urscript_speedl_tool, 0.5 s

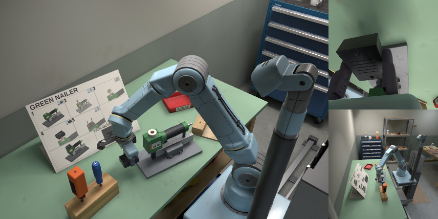R -154 929 837, 1 100 0, -53 1 85, 46. Base. Camera 1016, 0 64 77, 100 0 0

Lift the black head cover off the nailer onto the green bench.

speedl(in_tool([0.019, 0.000, 0.125, 0.00, 0.00, 0.00]), a=5)
rq_move(125)
set_base([0.000, 0.000, 0.000])
